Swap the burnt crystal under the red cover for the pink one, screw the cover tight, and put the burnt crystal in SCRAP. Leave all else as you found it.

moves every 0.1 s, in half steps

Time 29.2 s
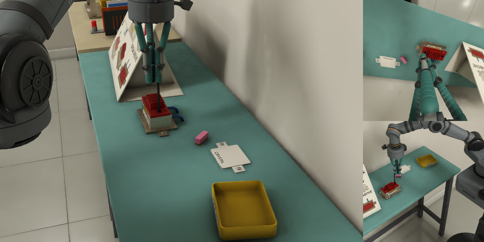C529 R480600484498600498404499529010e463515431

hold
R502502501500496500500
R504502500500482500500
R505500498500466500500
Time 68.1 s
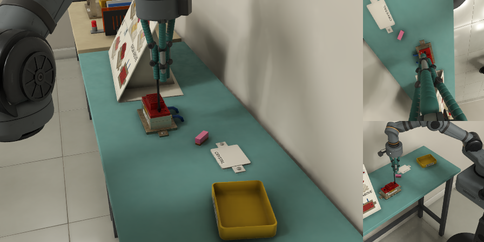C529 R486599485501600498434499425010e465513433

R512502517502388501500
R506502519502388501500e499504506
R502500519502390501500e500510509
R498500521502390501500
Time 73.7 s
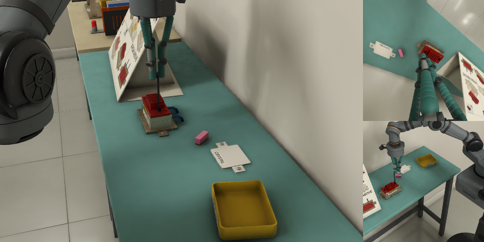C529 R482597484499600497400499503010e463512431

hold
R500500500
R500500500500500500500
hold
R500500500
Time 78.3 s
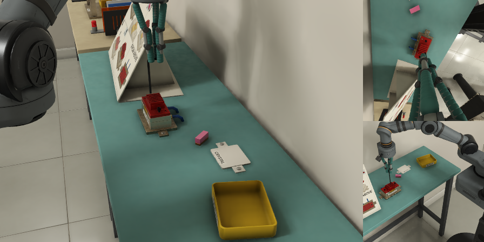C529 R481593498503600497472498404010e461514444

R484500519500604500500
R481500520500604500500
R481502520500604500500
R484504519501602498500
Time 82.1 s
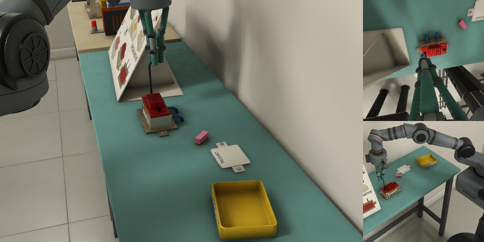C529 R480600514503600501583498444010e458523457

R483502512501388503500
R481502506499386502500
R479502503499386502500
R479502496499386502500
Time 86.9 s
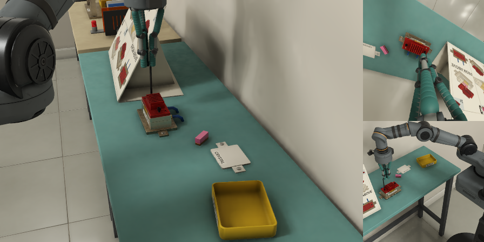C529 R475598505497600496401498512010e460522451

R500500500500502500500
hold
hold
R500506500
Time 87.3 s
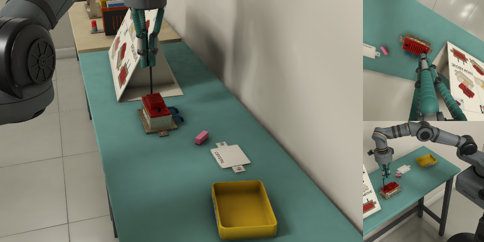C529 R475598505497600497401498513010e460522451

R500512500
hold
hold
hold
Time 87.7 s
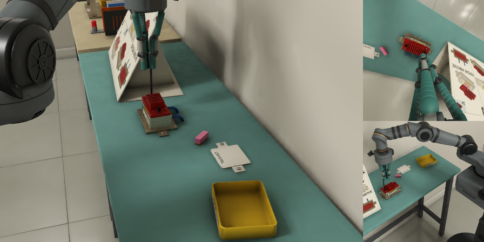C529 R476600505497600497401498513010e460523451

R504502500501476498500
R509502500501450498500
R513502502500428500500e501504503
R516502504500412500500
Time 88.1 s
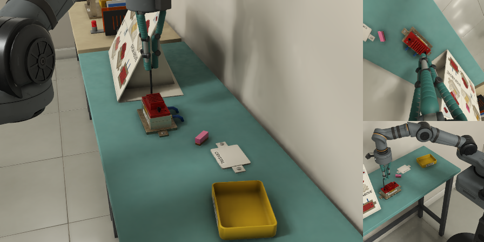C529 R478600505499600496404498471010e460523452

R519502507502398501500
R517502511502392501500
R515502514502390501500
R512502517503388499500
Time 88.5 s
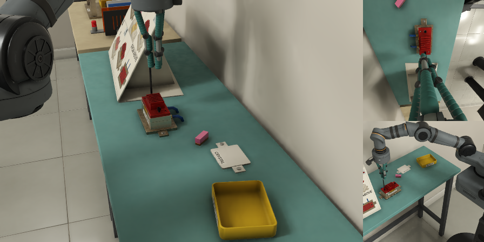C529 R481600507502600497456498410010e460522454

R508502520503388499500
R504502520502388501500
R500502522500390500500
R496502522500390500500
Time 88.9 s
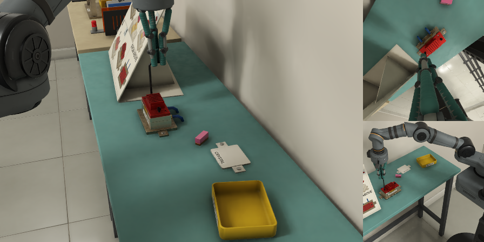C529 R482600511503600500538498407010e459522456

R490502520500388500500e494510508
R487502516502388501500e497506505
R485502513501390503500
R484502510501390503500
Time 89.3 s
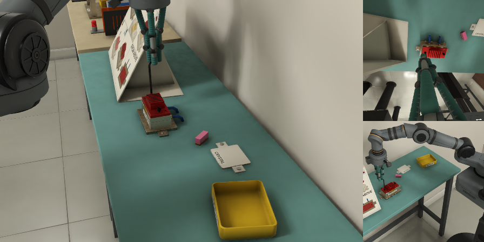C529 R479600515502600502594499466010e458522457

R481502506500390500500
R479502501500388500500
R479500496500388500500
R481500493499390502500
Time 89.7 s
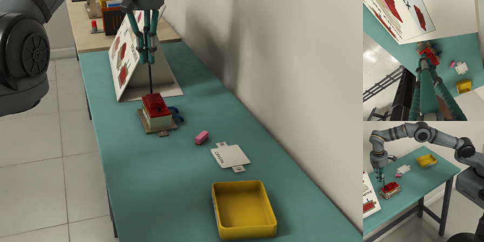C529 R474600515500600504588498548010e456520456

R483502489499390502500
R487502487497388501500
R491502482497390501500
R494502481500392500500
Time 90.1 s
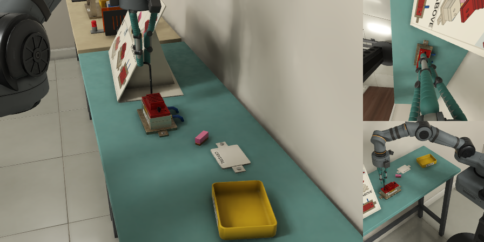C529 R471600512498600502523499597010e456517455

R498502481500398500500e503496486
R502502483500410500500
R504502487500430500500
R504502491498450499500
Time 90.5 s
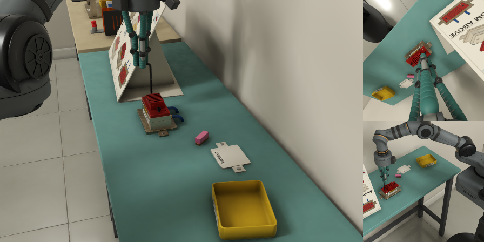C529 R471600508497600501463498593010e457516452

R502502496498472499500
hold
hold
R501494503500508500500
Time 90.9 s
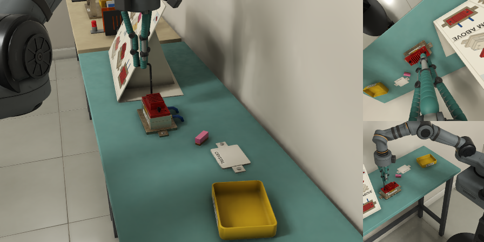C529 R472600508497600500456499590010e457516453

R502488505499520502500
R500488509499534502500
R497496510500550500500
R497500514501572498500
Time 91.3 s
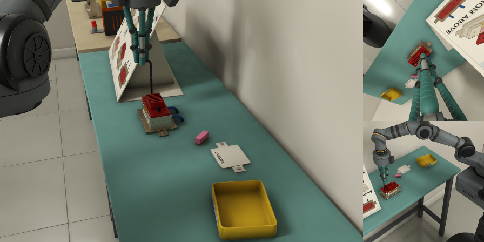C529 R471598510496600500486499599010e456516454

R501500516501588498500
R504500518500600500500
R509500518500606500500
R512500517500608500500e503514508
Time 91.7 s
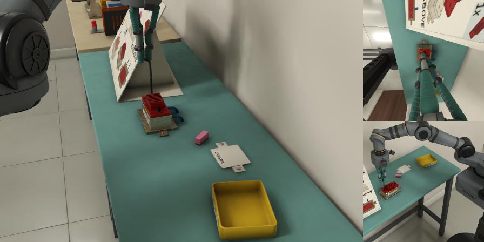C529 R473598513498600503558499581010e456517455

R514500512500610500500e505514507
R518500509501610498500e504512504
R520500505501608498500
R519500503500608500500
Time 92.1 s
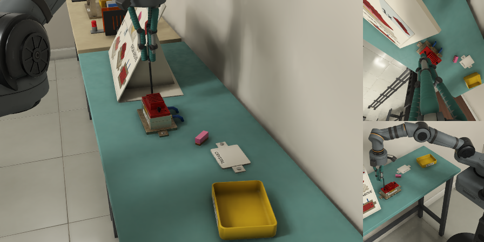C529 R477598515501600504599499512010e457520456

R519500498500610500500
R519500494500610500500
R516500490501610498500
R513500487498610499500
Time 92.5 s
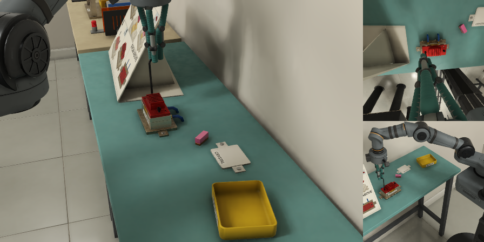C529 R480598514503600502575499434010e458521456

R510500485498610499500e505508498
R508500484500610500500e508506488
R505500480501608498500
R500498478500608500500
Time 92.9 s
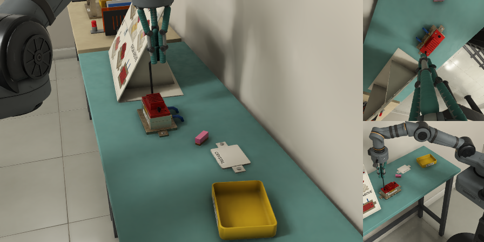C529 R482598510504600500503500400010e459521455

R495500479498610499500
R491500482498612499500
R487500485500610500500
R487500487500608500500e503506490
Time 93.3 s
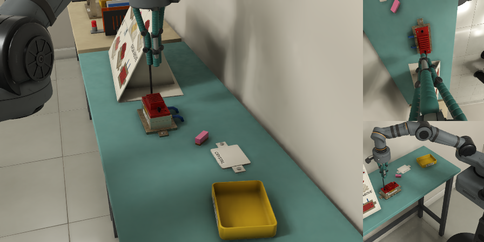C529 R480598506502600497428499431010e460520452

R483500489500608500500e502510492
R483500494498600499500
R484500496498590499500
R487500500500570500500
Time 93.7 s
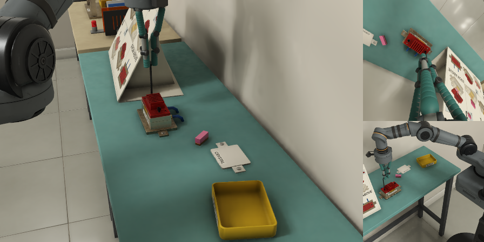C529 R476598505500600496400499496010e459522451

R491500500500550500500
R496500500500526500500
R499500502500508500500
hold
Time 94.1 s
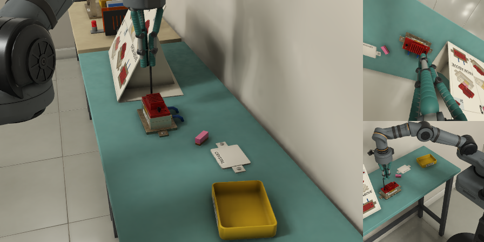C529 R475598505499600496401499513010e459522451

hold
R500506500
R500510500
R500508500
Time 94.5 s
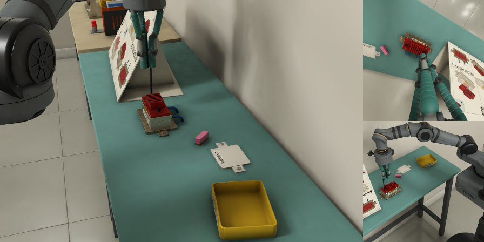C529 R475599505499600496401499513010e459523451

hold
hold
hold
R504502500500478500500
R509502500500452500500
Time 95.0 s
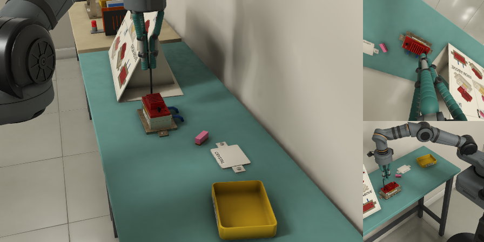C529 R476600505499600496400499501010e459523451

R513502500500428500500
R516502504502410501500
R517502506502398501500
R517502511502392501500
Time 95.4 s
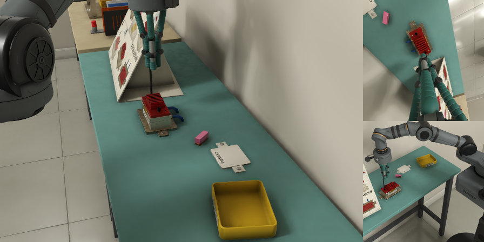C529 R479600505501600497423499436010e460521452

R514502516500390500500
R511502519501388498500e497506510
R508502520503388499500e501510507
R504502520502388501500e500506509
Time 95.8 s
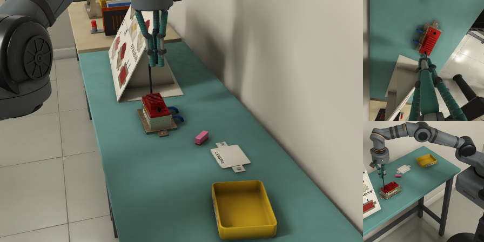C529 R482600509503600499497499400010e460522454

R501502521501388503500
R496502521500388500500
R490502520502388501500
R487500516502390501500
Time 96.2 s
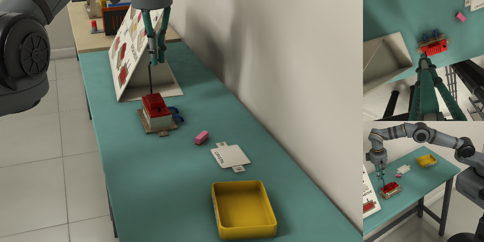C529 R480600513502600502573500431010e459522456

R485502513500390500500
R484502510500388500500
R481502506499388502500
R480500504499388502500
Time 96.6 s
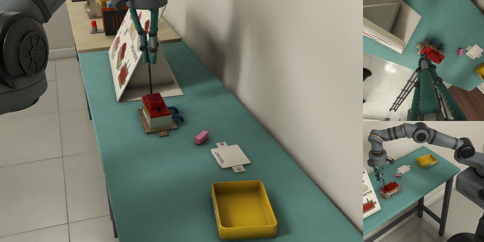C529 R476600515501600502600499509010e457521458

R481500497502388501500
R481500493502390501500e498496490
R484500487499390502500
R487500487499388502500
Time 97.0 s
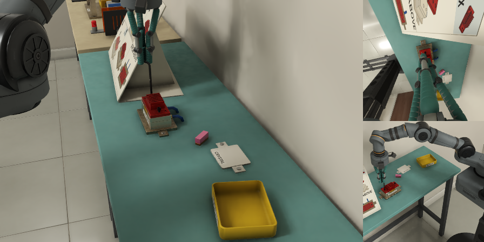C529 R473600513498600502560499580010e456520456

R490500484499388502500
R492500480500390500500
R496502480500398500500
R502500483500410500500
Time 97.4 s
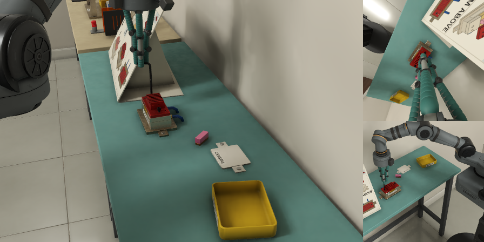C529 R471600510497600501485499599010e456517454

R504502487498430499500
R504502491498450499500
R502502496500472500500
hold
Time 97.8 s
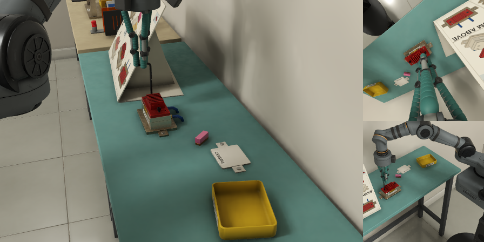C529 R472600508497600499454499589010e456516453

hold
hold
R501494503498508499500
R502488505498520499500
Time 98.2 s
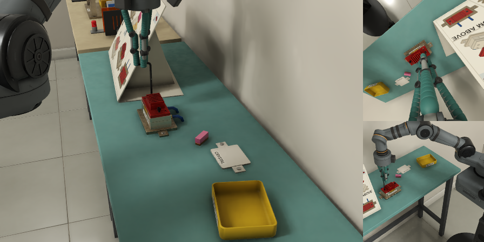C529 R472599508497600499458500591010e456516453

R500490509500536500500
R497496510500550500500
R498498513500570500500
R501500516500588500500
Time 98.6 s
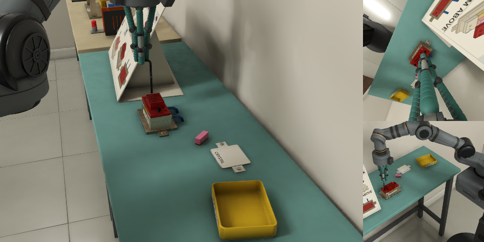C529 R472598511497600500502500600010e456516455

R504500518500600500500e504516504
R506500519500606500500
R513500515500608500500
R516500513501610498500
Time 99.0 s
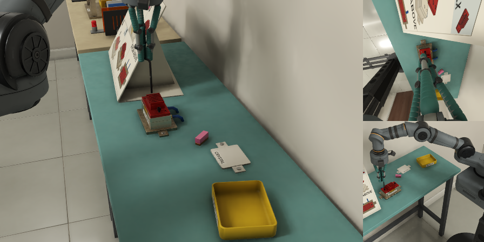C529 R474598514497600503573500568010e457519456

R515502510501610498500
R517500506500610500500
R519498503500608500500
R521500499500608500500
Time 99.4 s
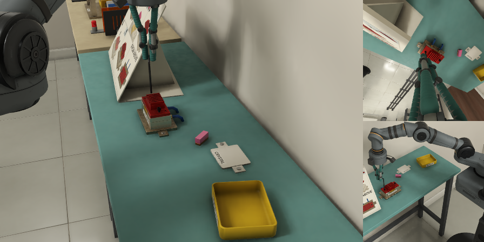C529 R477598515500600504600500492010e457520457

R519500494501610498500e507506495
R519500489501610498500
R513500487500610500500
R511500483500608500500
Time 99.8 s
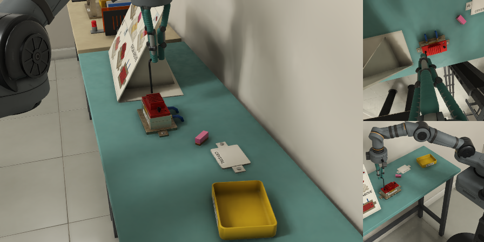C529 R481598513503600503561500421010e459521456

R506500483498610499500
R504500482498610499500
R501500480500610500500e506504492
R496500480500610500500
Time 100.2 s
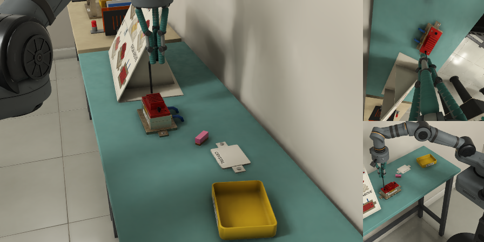C529 R482598509504600499483500402010e460521454

R492498480500610500500
R488500483498610499500
R484500487498610499500
R483500489498608499500
